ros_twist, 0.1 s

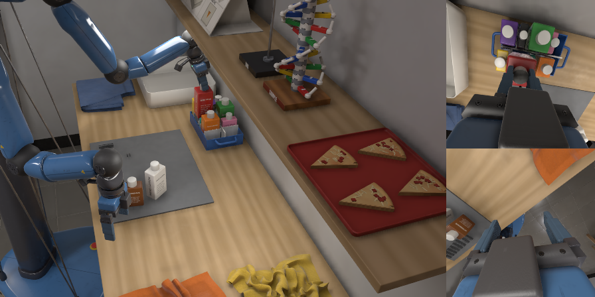R 440 -298 195, 0 0 -100, 0 -100 0, 94. L 513 520 226, 22 13 -97, 51 -86 0, 31. Base. Camera 869 -1129 1133, -12 80 -59, 98 18 4

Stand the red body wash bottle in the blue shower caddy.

right_twist: {linear: {x: 0.000, y: 0.000, z: 0.000}, angular: {x: 0.00, y: 0.00, z: 0.00}}
right_gripper: {position: 0.094}
left_twist: {linear: {x: 0.004, y: -0.001, z: -0.083}, angular: {x: 0.00, y: 0.00, z: 0.00}}
left_gripper: {position: 0.000}
cmd_vel: {linear: {x: 0.000, y: 0.000}, angular: {z: 0.00}}
